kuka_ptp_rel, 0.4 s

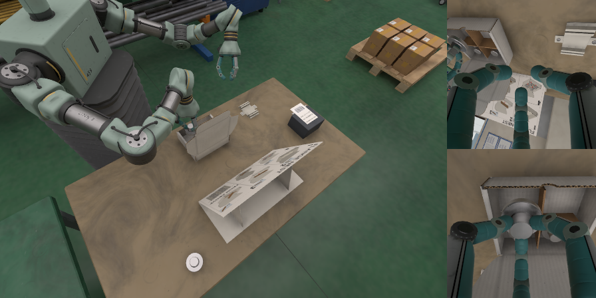R joints 77 21 -85 105 114 -119 110, 464 -61 101, 6 -6 -100, 97 24 4, 23, tips 0 -20 145, 17 10 145, -16 9 145. L joints 57 25 -20 76 122 -135 -33, 600 182 186, 7 -58 -81, 40 76 -51, 28, tips 0 22 146, 19 -11 146, -19 -11 147. Torso joints 402. Base. Camera 651 -609 846, -3 52 -85, 99 13 4

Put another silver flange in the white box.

R: PTP_REL {A1 -2.54, A2 0.21, A3 1.37, A4 -0.19, A5 -1.20, A6 -0.76, A7 -0.91}
R: GRIP(8.5)
R: SET_thumb({thumb_x 0.0, thumb_y 1.1, thumb_z -1.7})
L: PTP_REL {A1 0.09, A2 0.04, A3 -0.06, A4 0.01, A5 0.10, A6 -0.03, A7 0.09}
L: GRIP(28.4)
